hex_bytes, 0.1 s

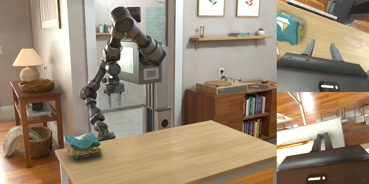R -180 727 1721, 41 43 -80, 89 0 46, 13. L -141 412 1613, 2 100 0, 86 -1 52, 50. Base. Camera 1445, 0 21 98, 100 1 0

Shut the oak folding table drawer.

7F5800818800800800E2F8008008008008008008AB800800800
